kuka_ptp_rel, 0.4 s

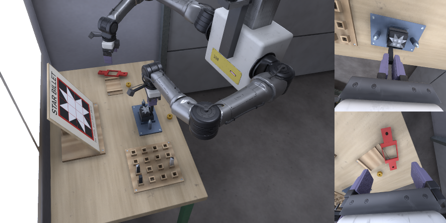R joints 113 72 -125 105 93 -75 67, 465 -452 139, 0 0 -100, -60 -80 0, 94. L joints 88 10 -94 102 87 -86 77, 434 -56 140, 0 1 -100, -25 -97 -1, 12. Torso joints 336. Camera 862 683 1034, -38 -55 -75, -86 51 7

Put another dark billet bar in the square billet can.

R: PTP_REL {A1 -1.13, A2 0.05, A3 0.73, A4 -0.04, A5 -0.41, A6 0.26, A7 0.10}
L: PTP_REL {A1 -2.22, A2 -0.37, A3 -2.00, A4 -1.03, A5 -2.97, A6 1.58, A7 -0.27}
L: GRIP(9.1)
SET_torso({t1 3.9})
